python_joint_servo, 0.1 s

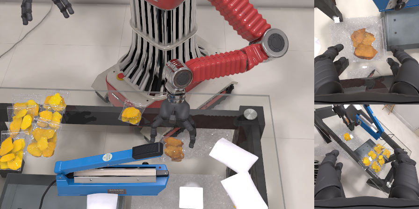R joints 65 28 -33 129 71 -84 67, 504 2 308, 24 75 -62, 94 -4 33, 126, tips 18 -74 147, 18 74 147, -18 74 147, -18 -74 147. L joints -11 51 16 129 -146 86 -31, 405 484 30, 29 23 -93, 62 -79 0, 110, tips 18 63 146, 18 -63 147, -18 -63 147, -18 63 147. Torso joints 166. Camera 956 1052 1192, -41 -48 -78, -74 67 -2
right.servo_j([1.140, 0.481, -0.580, 2.244, 1.242, -1.469, 1.171])
right.gripper.move(0.126)
right.move_thumb(0.018, -0.074, 0.147)
right.move_index(0.018, 0.074, 0.147)
right.move_middle(-0.018, 0.074, 0.147)
right.move_ring(-0.018, -0.074, 0.147)
left.servo_j([-0.192, 0.899, 0.285, 2.255, -2.545, 1.497, -0.542])
left.gripper.move(0.110)
left.move_thumb(0.018, 0.063, 0.146)
left.move_index(0.018, -0.063, 0.147)
left.move_middle(-0.018, -0.063, 0.147)
left.move_ring(-0.018, 0.063, 0.147)
torso.move(0.166)

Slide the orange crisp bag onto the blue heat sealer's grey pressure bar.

left.servo_j([-0.197, 0.892, 0.274, 2.247, -2.559, 1.480, -0.542])
left.gripper.move(0.111)
left.move_index(0.018, -0.063, 0.146)
left.move_middle(-0.018, -0.063, 0.146)
left.move_ring(-0.018, 0.063, 0.146)
